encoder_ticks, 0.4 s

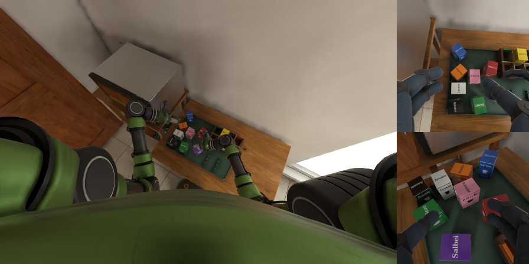R joints -18 -12 92 62 -72 30, 426 40 157, 52 53 -67, 69 -72 -3, 69, tips 0 -44 146, 12 43 146, -12 43 147. L joints 16 -6 120 57 -111 57, 482 186 325, 52 -27 -81, -46 -89 1, 58, tips 0 38 146, 12 -37 146, -12 -37 146. Torso joints 795. Base. Head 5 66. Camera 91 5 1017, 40 4 -91, 9 -100 0
1838,1916,3090,2753,1233,2390,69,0,-44,146,12,43,146,-12,43,147,2227,1985,3410,2691,789,2693,58,0,38,146,12,-37,146,-12,-37,146,795,0,0,2048,2105,2799

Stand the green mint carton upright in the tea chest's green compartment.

1739,2074,2908,2699,1024,2248,70,0,-44,146,12,43,146,-12,43,147,2228,1984,3411,2691,789,2692,58,0,38,146,12,-37,147,-12,-37,147,795,0,0,2048,2105,2798
